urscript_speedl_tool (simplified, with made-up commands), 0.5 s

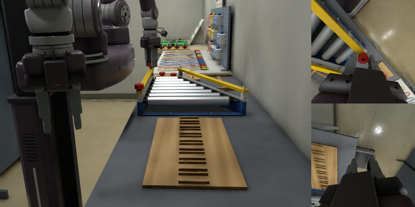R -169 178 503, 0 100 0, -95 0 -31, 40. L -26 216 1382, 0 100 0, -55 0 83, 37. Base. Camera 325, -1 28 96, 100 3 0

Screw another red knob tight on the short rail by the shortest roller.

right: speedl(in_tool([0.000, 0.000, 0.000, 0.00, 0.00, 0.00]), a=5)
right: rq_move(146)
left: speedl(in_tool([0.001, 0.000, 0.001, 0.00, 0.00, -0.01]), a=5)
left: rq_move(255)
set_base([0.000, 0.000, 0.000])
